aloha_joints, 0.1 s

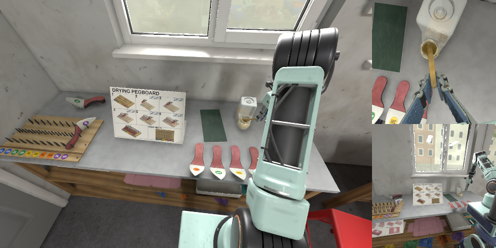R joints 8 47 -23 83 31 50 107, 601 -198 161, 14 7 -99, 51 -86 1, 13. Torso joints 404. Base. Head 6 49. Camera -2 143 757, 66 7 -75, 10 -99 0
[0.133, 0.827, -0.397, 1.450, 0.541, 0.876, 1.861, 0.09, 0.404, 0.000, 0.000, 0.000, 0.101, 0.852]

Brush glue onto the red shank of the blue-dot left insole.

[0.061, 0.892, -0.463, 1.300, 0.454, 1.022, 1.997, 0.06, 0.404, 0.000, 0.000, 0.000, 0.098, 0.850]
